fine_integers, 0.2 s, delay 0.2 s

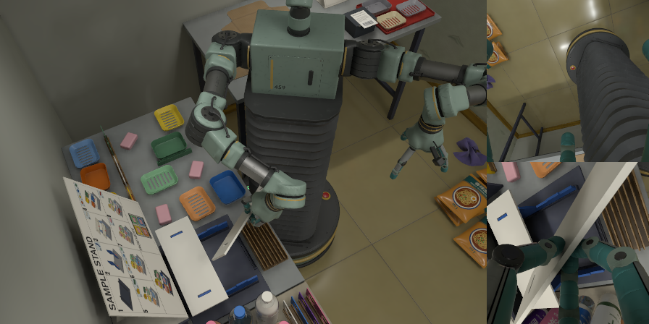R 499 -82 244, -18 -46 -87, 33 81 -49, 1, tips 0 -11 146, 6 5 145, -4 5 146. L 344 361 377, -1 0 -100, 72 -70 -1, 142, tips 0 82 147, 71 -41 147, -71 -41 147. Base. Camera 1134 36 1419, -57 -12 -82, -15 99 -4
49909,-8173,24406,-5640,-28973,7610,86,0,-1129,14629,588,475,14462,-440,470,14588,34426,36114,37724,-28881,-12226,52,14210,0,8200,14657,7110,-4104,14653,-7109,-4102,14653,0,0,0

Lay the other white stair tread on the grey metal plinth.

50185,-8649,19798,2979,-30028,11135,2139,0,1179,13178,-1844,-1027,12478,2027,-1199,12333,34379,36077,37750,-28877,-12224,43,14210,0,8202,14656,7110,-4105,14652,-7111,-4103,14652,0,-3,1
